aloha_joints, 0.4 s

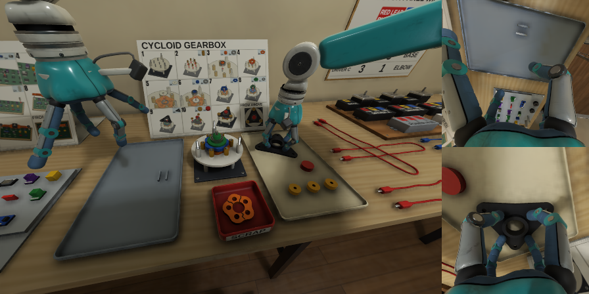R joints 66 49 -81 86 79 -70 38, 490 -249 22, 1 0 -100, 97 25 1, 54, tips 0 -33 123, 33 0 123, 0 33 123, -33 0 123. L joints 74 46 -74 106 -98 85 -51, 428 156 131, 0 1 -100, -57 -82 -1, 62, tips 0 37 123, 96 0 108, 0 -38 123, -95 0 110. Torso joints 460. Base. Head -10 38. Camera 162 -15 285, 77 -14 -62, -18 -98 0
[1.287, 0.809, -1.283, 1.849, -1.711, 1.489, -0.889, 0.49, 0.000, 0.037, 0.123, 0.096, 0.000, 0.108, 0.000, -0.038, 0.123, -0.095, 0.000, 0.110, 1.147, 0.849, -1.413, 1.506, 1.377, -1.221, 0.663, 0.42, 0.000, -0.033, 0.123, 0.033, 0.000, 0.123, 0.000, 0.033, 0.123, -0.033, 0.000, 0.123, 0.460, 0.000, 0.000, 0.000, -0.176, 0.664]

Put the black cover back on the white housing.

[1.287, 0.809, -1.283, 1.849, -1.711, 1.489, -0.889, 0.49, 0.000, 0.037, 0.123, 0.096, 0.000, 0.108, 0.000, -0.038, 0.123, -0.097, 0.000, 0.108, 1.148, 0.849, -1.412, 1.508, 1.377, -1.222, 0.664, 0.34, 0.000, -0.028, 0.123, 0.026, 0.000, 0.123, 0.000, 0.027, 0.123, -0.026, 0.000, 0.123, 0.460, 0.000, 0.000, 0.000, -0.176, 0.664]
